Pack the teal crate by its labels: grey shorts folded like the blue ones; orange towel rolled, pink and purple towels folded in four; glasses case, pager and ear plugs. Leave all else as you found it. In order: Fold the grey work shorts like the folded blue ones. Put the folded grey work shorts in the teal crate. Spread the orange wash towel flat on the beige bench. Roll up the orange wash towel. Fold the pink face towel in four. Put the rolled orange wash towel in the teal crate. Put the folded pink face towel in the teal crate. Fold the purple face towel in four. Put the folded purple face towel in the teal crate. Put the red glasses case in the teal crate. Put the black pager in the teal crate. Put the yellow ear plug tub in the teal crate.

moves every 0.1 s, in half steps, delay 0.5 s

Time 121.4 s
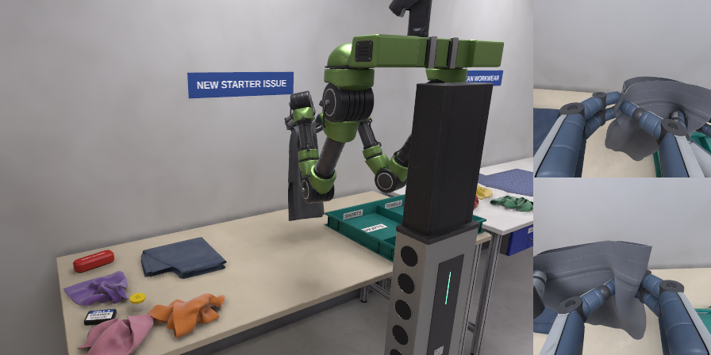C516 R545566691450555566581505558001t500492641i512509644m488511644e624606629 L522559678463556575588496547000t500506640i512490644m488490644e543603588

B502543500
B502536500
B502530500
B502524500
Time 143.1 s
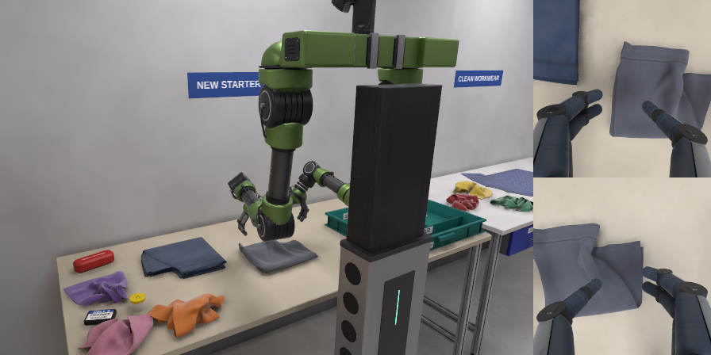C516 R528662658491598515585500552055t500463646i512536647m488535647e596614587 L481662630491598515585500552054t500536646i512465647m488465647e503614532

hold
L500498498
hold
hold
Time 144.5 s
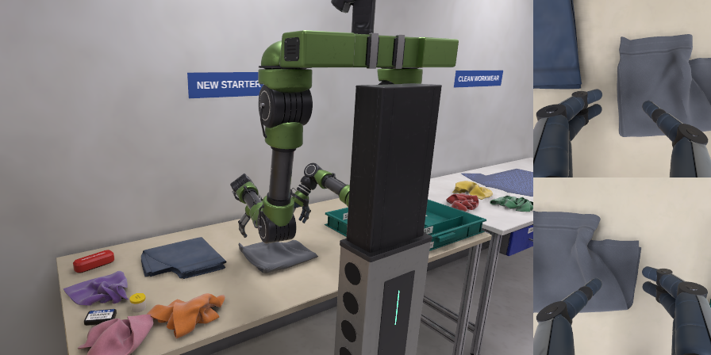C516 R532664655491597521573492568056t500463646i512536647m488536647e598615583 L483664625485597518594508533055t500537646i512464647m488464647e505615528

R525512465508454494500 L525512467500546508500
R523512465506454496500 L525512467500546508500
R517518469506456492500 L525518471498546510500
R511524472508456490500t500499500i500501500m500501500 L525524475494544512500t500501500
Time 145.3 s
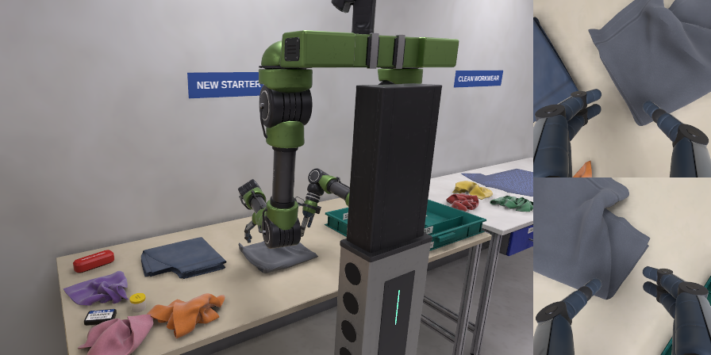C516 R540669647485595527533479592057t500462646i512536647m488536647e602616577 L489669616483595526597521487057t500538646i512463647m488463647e508615522

R507526474504456486500 L523528477490544510500
R507526472504456486500 L523526475490544510500
R509526472502456486500 L523526475490544510500
R509526472502456486500t500499500i500501500m500501500 L523526475488544508500t500501500i500499500
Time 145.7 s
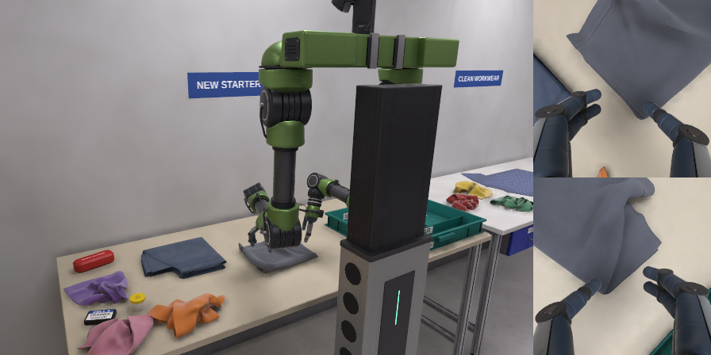C516 R541673643484595527508474596058t500462646i512537647m488537647e603616575 L493673612483595527589527462058t500538646i512463647m488463647e508616520

R511526470500456486500 L523524473488544508500
R511524470498458486500 L521522473488542506500
R509516478498468490500 L517516479490530504500
L508508486494518502500
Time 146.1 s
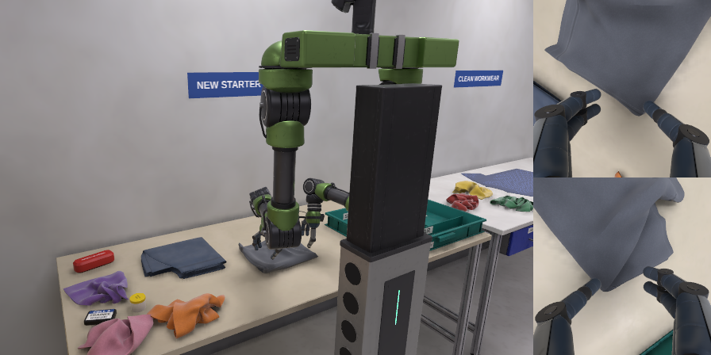C516 R542678638485595526478471593058t500462646i512537647m488537647e603616575 L497678608484595526573529438059t500538646i512463647m488463647e509616520

R502502494 L504502494
hold
hold
hold
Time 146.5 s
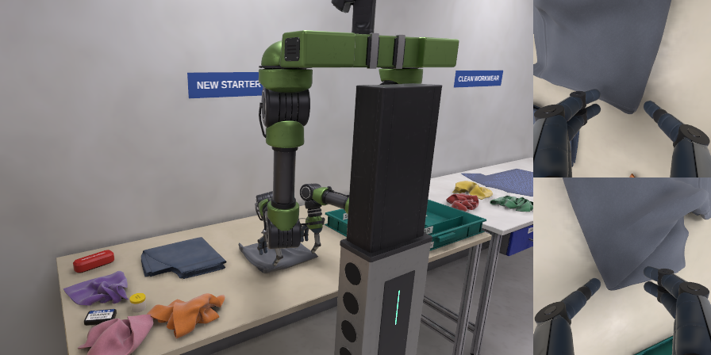C516 R543682634486596523457473586059t500461646i512537647m488538646e604616575 L500682605486596524556528422060t500539646i512462647m488463647e509616520

hold
hold
R500500500 L500500500
hold
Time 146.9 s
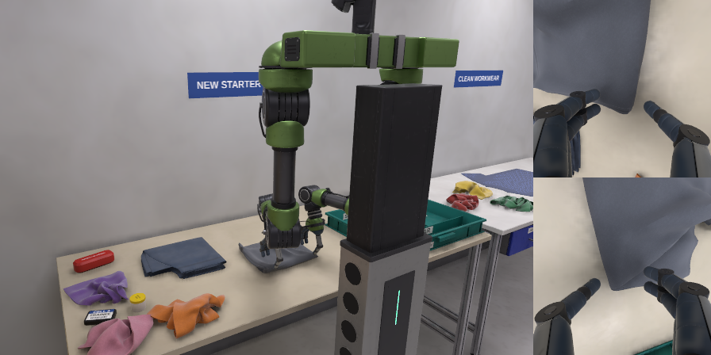C516 R544683633486597521450475583060t500461646i512538647m488538646e603616575 L501683603487597522550526417060t500539646i512462647m488463647e509616520

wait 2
R498512498496500498500 L498514500496500498500
R494528498492500496500 L496528502492500496500
R492538498490500494500 L494538504488500494500
R492542500488500492500 L492542504488500492500
R494536498 L494536504
R496528498 L496528500
R500520496 L500520498
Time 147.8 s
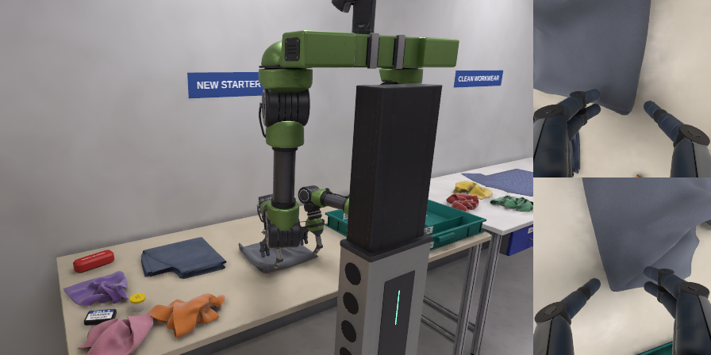C516 R543685633487597520450477583060t500461646i512538647m488538646e602616576 L501685604488597521550524417060t500539646i512462647m488463647e509615522

R502516498t500503500i500497500m500497500 L502516498t500497500i500503500m500502500
R500510500502500502500t500506499i500495499m500495500 L500512498502500502500t500493499i500505500m500505500
R500506502504500502500t500503500i500497500m500497500 L500506502504500502500t500497500i500503500m500503500
R498504504506500504500t500506499i500495499m500496499 L498502504506500504500t500494499i500505499m500505499
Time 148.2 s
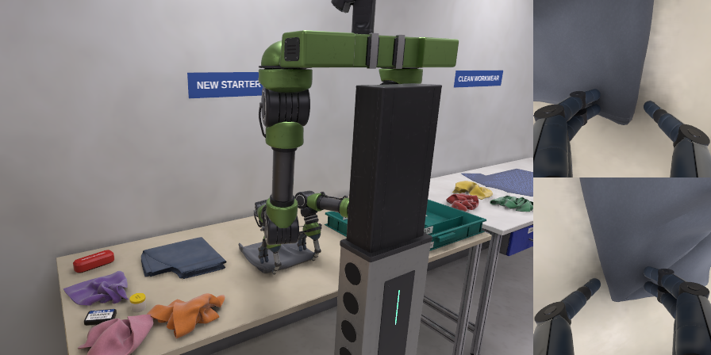C516 R542691633491598515449482584060t500461646i512538647m488538646e599615579 L500691604491598516551518416060t500539646i512462647m488463647e508615526

R498502504506500504500t500515497i500488498m500488498 L498502504506500504500t500485497i500512498m500512498
R496504506508500504500t500526493i500480496m500480496 L496502504506500504500t500475493i500520496m500520496
R498502504508500504500t500533486i500473492m500473492 L498500504506500504500t500473490i500522494m500523494
R498500504508500504500t500526489i500477493m500477493 L498498504508500504500t500475489i500523493m500523493
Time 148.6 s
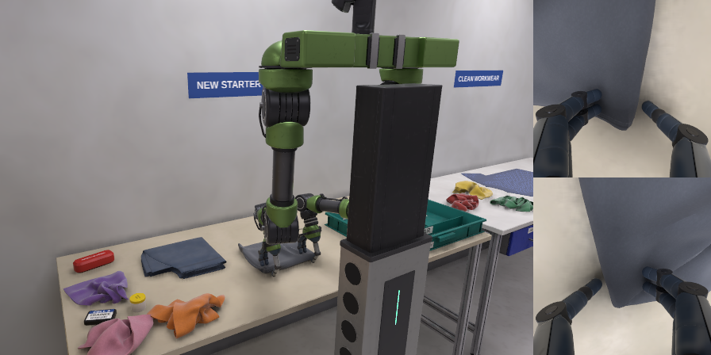C516 R542693633491598515449482584053t500464645i512535646m488535647e598615580 L500693604491598516551518416053t500535645i512465647m488465647e508615527

R500498502506500504500t500513496i500485496m500486496 L498498502508500504500t500487495i500515496m500514496
R500500502506500504500t500504502i500492500m500493500 L498498502506500504500t500496501i500508499m500508499
R498500502506500504500t500501502i500495500m500496500 L498500502506500504500t500500503i500505500m500505500
R498502504508500504500t500500502i500495500m500496500 L498500504506500504500
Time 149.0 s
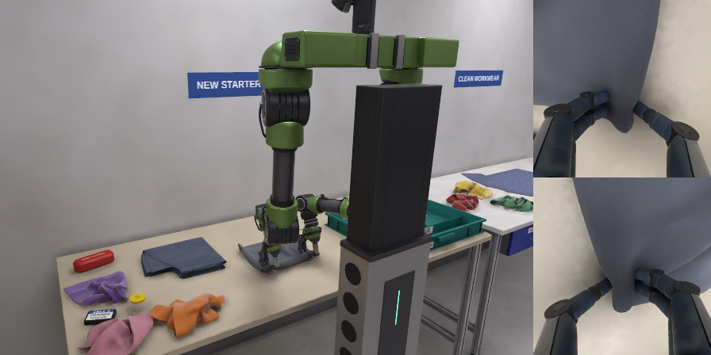C516 R541694634489598518449479584020t500483641i512521644m488520644e599615580 L499694605489598519550522416020t500516641i512479644m488479644e508615526

R498502504508500504500t500502501i500494499m500494499 L496500504506500504500t500496500i500506499m500506499
R498502506t500505499i500492498m500492498 L496500504506500504500t500490497i500510497m500510497
R498502504506500504500t500509497i500490497m500490497 L498500504508500504500t500487494i500513495m500513495
R498502504506500504500t500518490i500482492m500482492 L498500504508500504500t500479489i500520491m500520491
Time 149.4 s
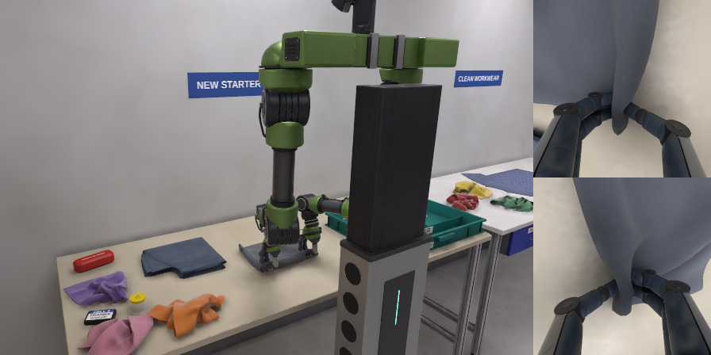C516 R541693634486597522450474583006t500491640i512514644m488514644e600615578 L499693606486596523550527417007t500509640i512486644m488486644e508615525

R498500504508500504500t500521489i500480491m500480492 L498500504508500504500t500479488i500521491m500521490
R498500506508500504500t500522487i500478490m500479490 L498500504t500478488i500521490m500522490
R498500506506500504500t500522487m500479490 L498500504506500504500
R498502504506500504500 L496500504506500504500i500522490
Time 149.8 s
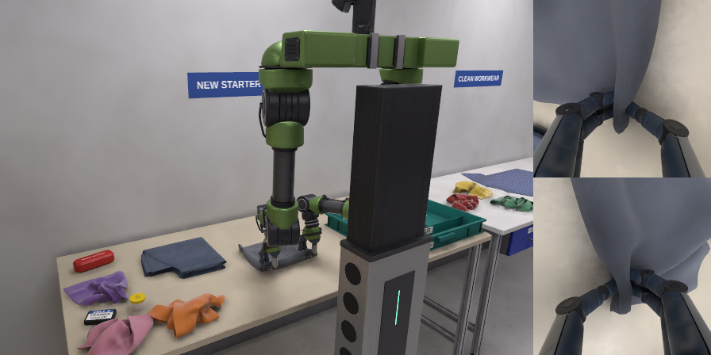C516 R540693635484596525450470582006t500490641i512513645m488513645e601615577 L498693607485595526549530418006t500509641i512487645m488487645e508615524

R498500504506500504500 L496500504506500504500
hold
Lt500478487m500522489
hold
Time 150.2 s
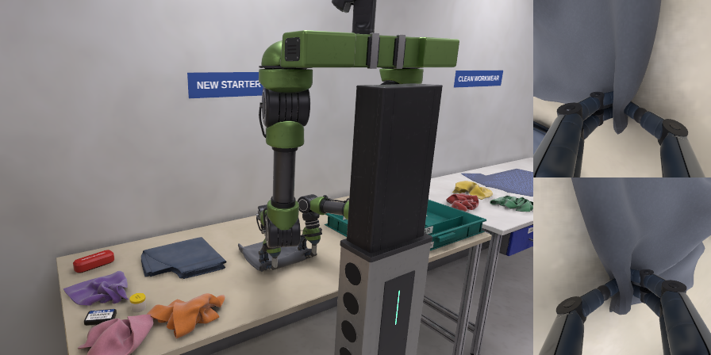C516 R540693636482594529451466580004t500491641i512512645m488512645e602616576 L498693608483594529549534419004t500508641i512487645m488487645e509615522

hold
hold
hold
hold
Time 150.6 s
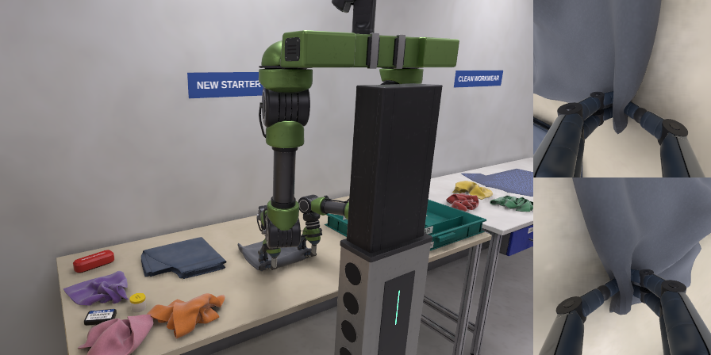C516 R539693637480593531452463579003t500492641i512512645m488512645e603616576 L497693609481593532548537420004t500508641i512488645m488487645e509616521

R500486500502500500500 L500486500502500502500
R500472502504500502500 L500472500504500502500
R500460502506500502500 L500460502506500502500
R500454500506500504500 L500454502506500502500
R500452500506500504500 L500452502506500504500
R500452500506500504500 L498450500506500504500
R500452500506500502500i500478489 L498452500506500504500
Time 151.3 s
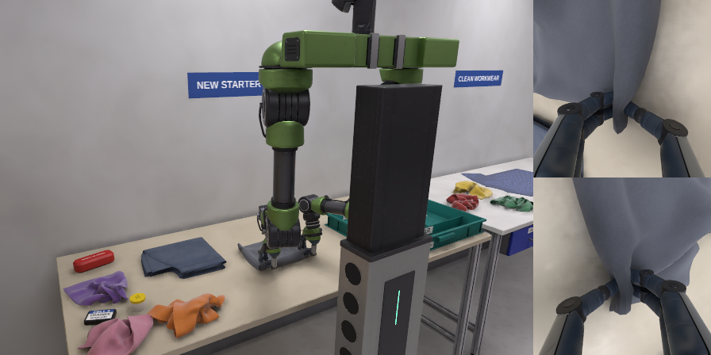C516 R539692637480593532452463579003t500491641i512512645m488512645e603616575 L497692609480593532548538421004t500508641i512488645m488487645e509616521

R500450502506500502500 L498450502506500504500
R498438504512500506500 L498438504510500506500
R498424506516500511500 L496424508516500511500
R496414508520500513500t500522487 L494414508520500513500
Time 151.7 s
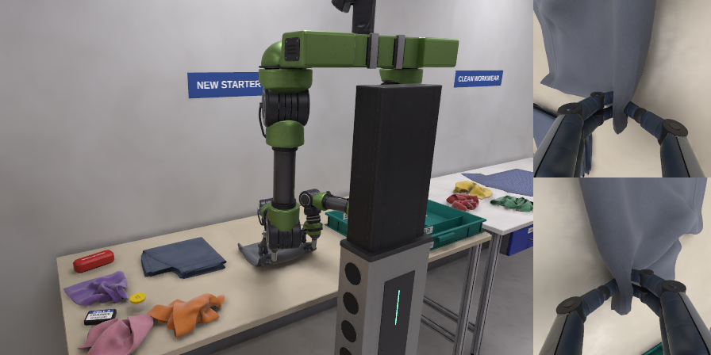C516 R539684638478591535453459578003t500492641i512512645m488512645e605616573 L497684609479591536547542422004t500508641i512487645m488487645e509616518

R496410508522500515500 L494410510522500513500
R494408510524500515500 L492408512524500513500
R494408510524502515500 L494408512524500515500
R494408512524502513500 L492408512524500515500
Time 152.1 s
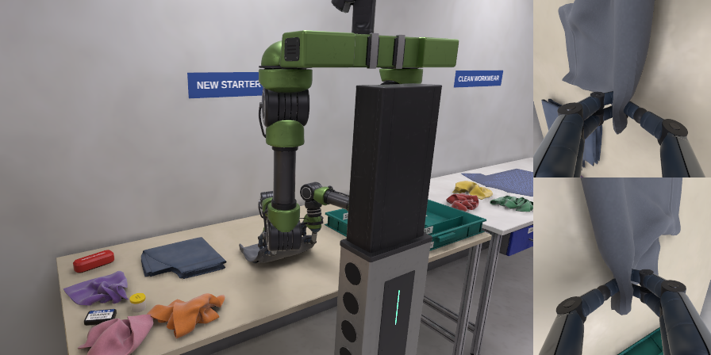C516 R539675639475588540454453575003t500492641i512512645m488512645e608615571 L496675610476588540545547424004t500508641i512487645m488487645e509616515

R494408510524500513500 L492408512524500515500
R496408510522500513500 L494408510522498513500
R496408508522500515500 L496410508522498513500
R496410508522500515500 L496410506522500513500t500479488
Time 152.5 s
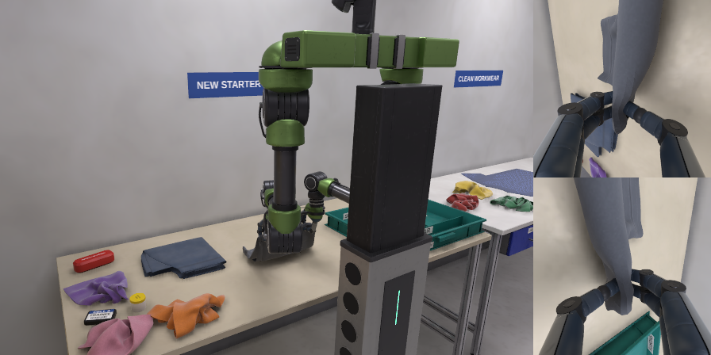C516 R538660640469581550458441569003t500492641i512512645m488512645e612615568 L495660613470581551542559431003t500508640i512487645m488487645e509615511

R496410508522500513500 L494410506522500515500
R496412506522500513500m500478489 L496410506520500515500
R496412508522500513500 L496410508520500513500
R496412508522500513500 L496412508522500513500m500523489
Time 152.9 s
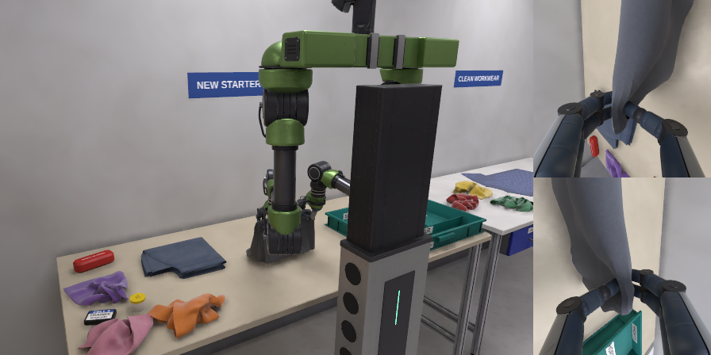C516 R536645643463572559463430561003t500492640i512512645m488512645e614615566 L493645615464571560537570439003t500507640i512487645m488487645e509615509

R496410508522500513500 L494412508522500513500
R496410508522500513500 L494412508522500513500i500523488
R496414506520500513500 L496414506520500513500t500479488
R498438504t500521488 L498438504
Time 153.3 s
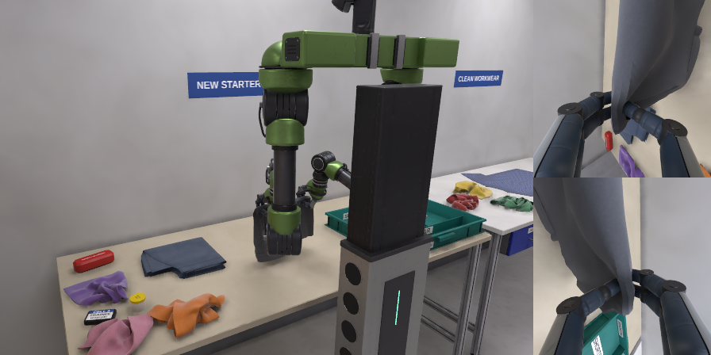C516 R535633644459563566467422554003t500492640i512512645m488512645e615614566 L492633616460563567532578446003t500507640i512487646m488487645e509615508

R498464500508500506500 L498464500508500506500
R500486500 L500486498
hold
R502498498
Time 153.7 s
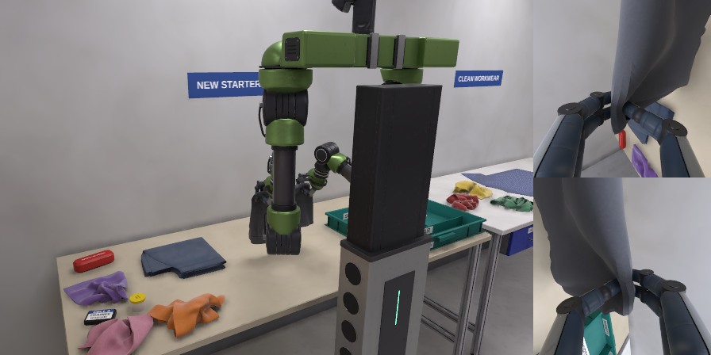C516 R534618646455552573473414544003t500493640i512512645m488512645e615614566 L491618618456552573527586456003t500507640i512487646m488487645e509615509

hold
hold
hold
hold
